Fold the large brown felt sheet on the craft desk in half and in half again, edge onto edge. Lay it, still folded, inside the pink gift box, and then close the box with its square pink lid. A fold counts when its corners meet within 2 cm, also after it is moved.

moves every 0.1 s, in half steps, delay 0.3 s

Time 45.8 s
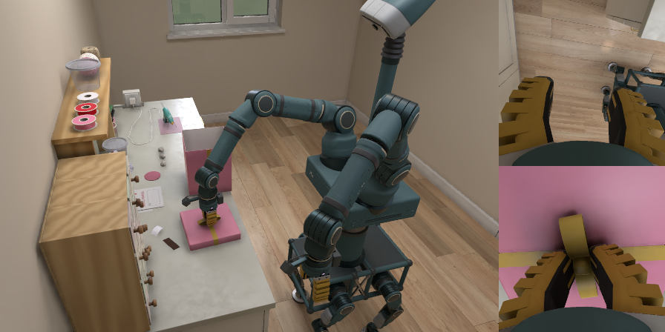C534 R466752527500600500458500591017e514648570 L545700406500600500472500596051e593607459

R500406500e519444521
R500398500
R500392500
R500392500
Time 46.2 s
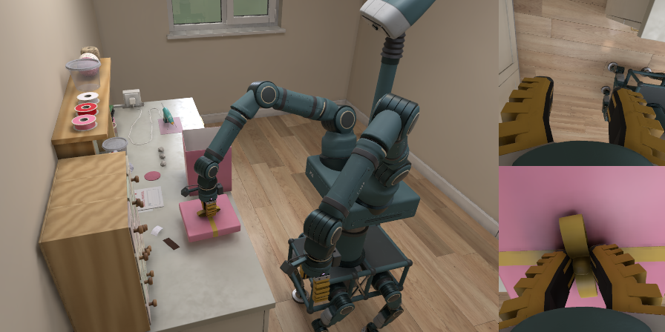C534 R466736527500600500458500591016e517638573 L545700406500600500472500596051e593607459

R500394500
R500396500
R500396500
R498398504
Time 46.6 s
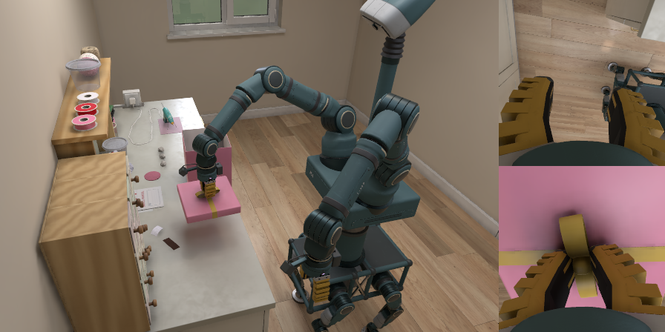C534 R466715527500600500458500591016e521629576 L545700406500600500472500596051e593607459

R497414528
R493432559500502500500
R491466586500504500500
R488490601500506500500
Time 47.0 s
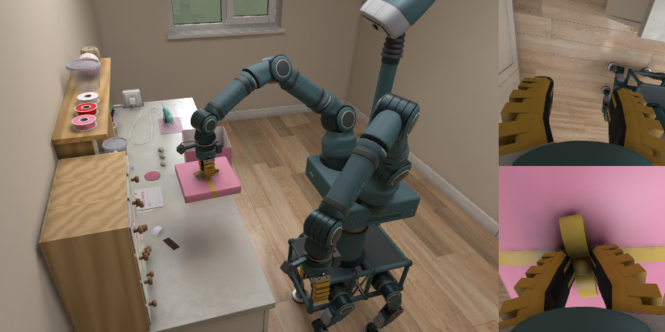C534 R466693528500600500458500591016e527620580 L545700406500600500472500596051e593607459

R487504607500506500500
R488506605500504500500
R490504604502504499500
R488504605502506499500
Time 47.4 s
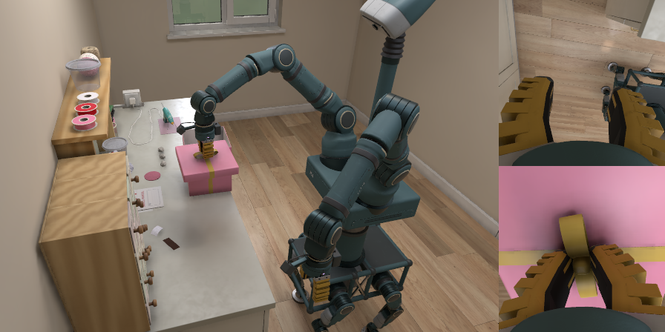C534 R464687550500600499461500592016e531612594 L545700406500600500472500596051e593607459

R488504605
R488504605500504500500
R490504604500506500500
R488504605501506502500
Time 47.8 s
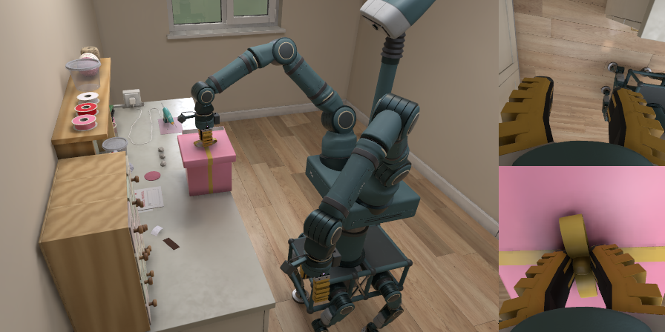C534 R461688573500600500464500593016e534610605 L545700406500600500472500596051e593607459

R489504600501504502500
R491502589500504500500
R494502563
R496502536
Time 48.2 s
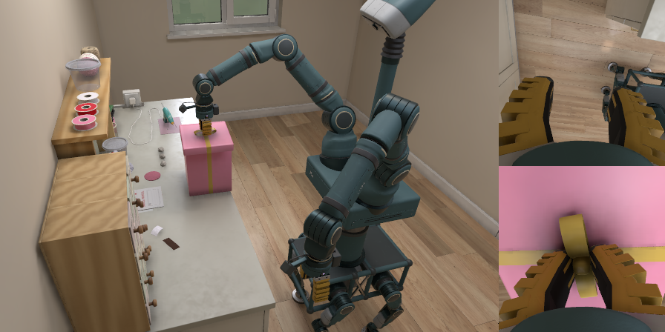C534 R459688595500600500468500595016e536610614 L545700406500600500472500596051e593607459

R498500517
hold
R500500500
hold
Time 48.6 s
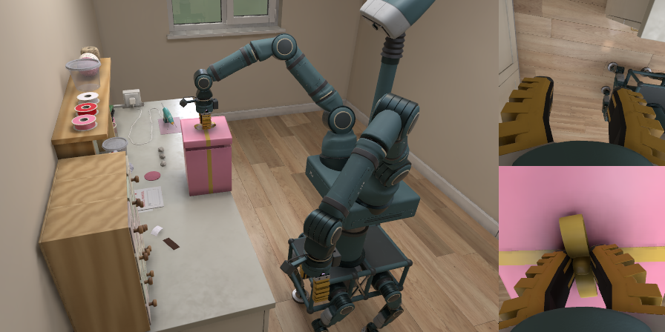C534 R458689605500600500469500595016e536611618 L545700406500600500472500596051e593607459

R500502500
R500510500497500500500
R498520501
R498522501497498500500
R501520502497498500500
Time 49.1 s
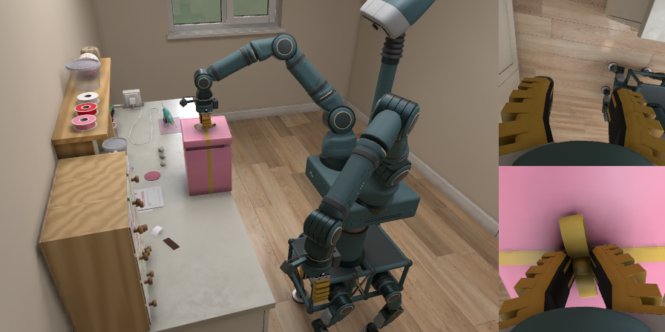C534 R458690605500600499469501595016e536611618 L545700406500600500472500596051e593607459

R501518502
R500518500
R499522498
R500526500
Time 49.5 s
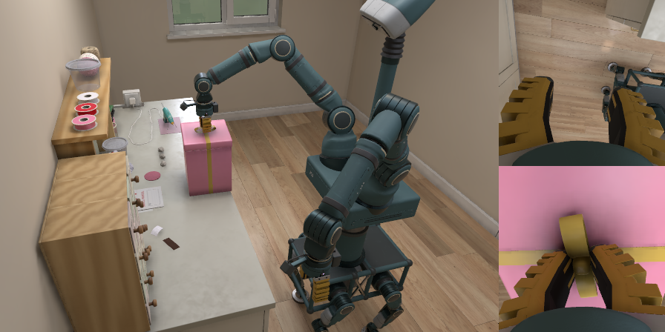C534 R458694605500600497468502595016e535612618 L545700406500600500472500596051e593607459

R500528500
R500522500
R500512500
hold
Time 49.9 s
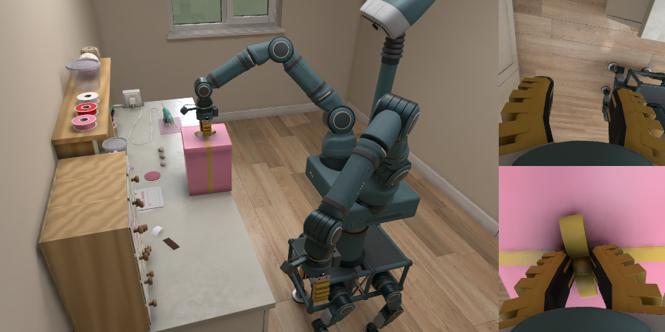C534 R458700605500600497468503595016e533614618 L545700406500600500472500596051e593607459

hold
R500502500500500500528
hold
hold
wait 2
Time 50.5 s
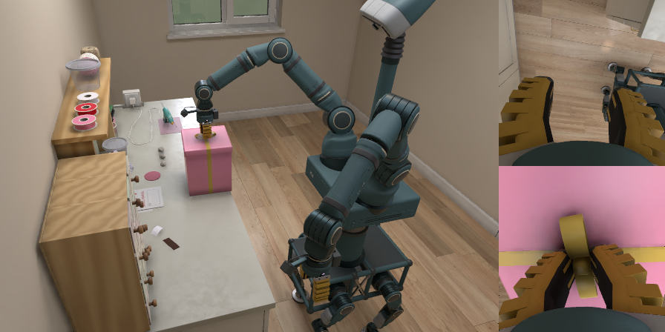C534 R458701605500600497468502595016e533614618 L545700406500600500472500596051e593607459

hold
R500494500
R500482500
R501458502
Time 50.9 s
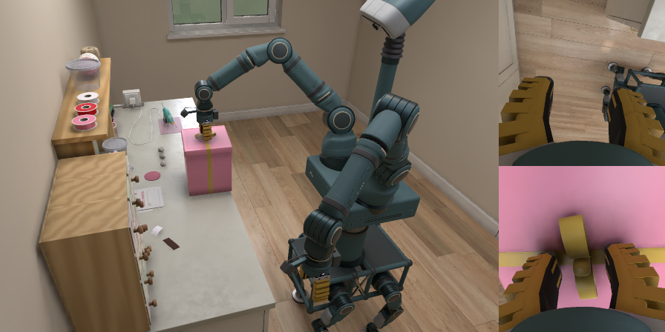C534 R458701605500600497468502595043e533614618 L545700406500600500472500596051e593607459

R503430500
R515414503
R537412509
R556422517
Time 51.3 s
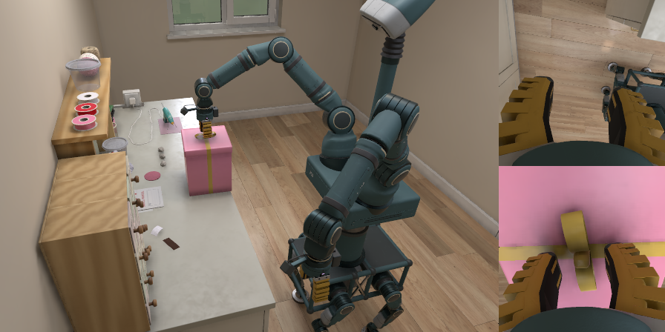C534 R458695605500600498468502595044e536611618 L545700406500600500472500596051e593607459

R566436520
R559454517
R540472512
R519486505
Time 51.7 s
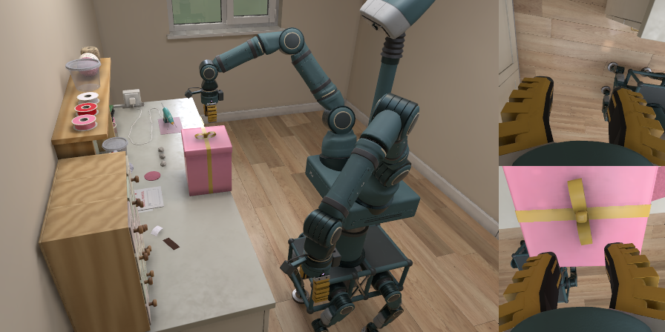C534 R467677608500600497468502595044e549602621 L545700406500600500472500596051e593607459

R507494502
hold
hold
hold
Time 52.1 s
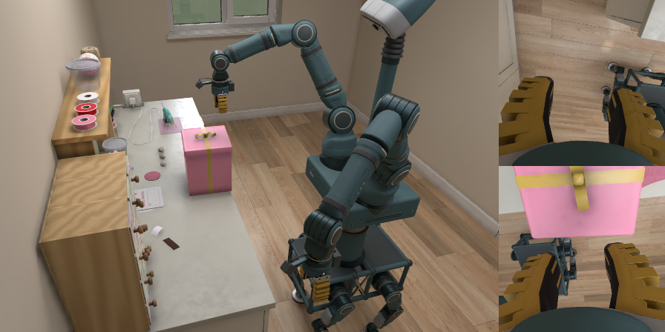C534 R475671610500600497468502595044e555599623 L545700406500600500472500596051e593607459

hold
hold
hold
hold
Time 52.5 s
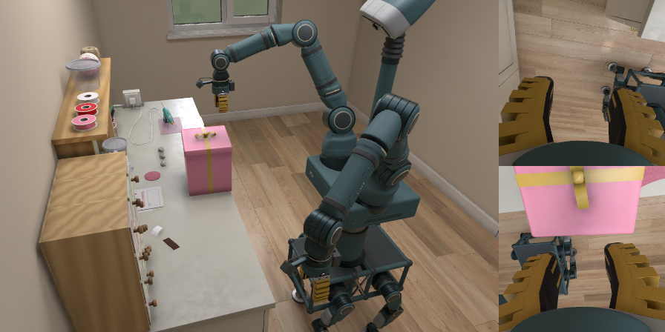C534 R475671610500600497468502595044e555599623 L545700406500600500472500596051e593607459

hold
hold
hold
hold
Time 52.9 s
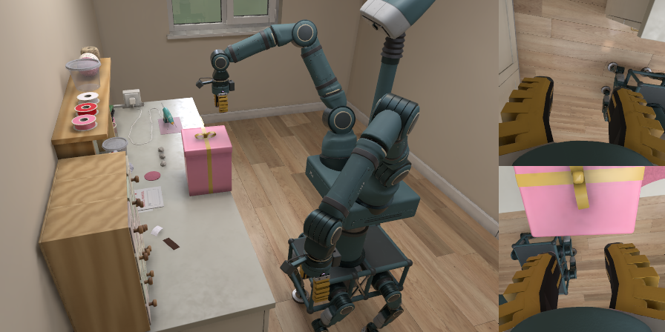C534 R475671610500600497468502595044e555599623 L545700406500600500472500596051e593607459

done
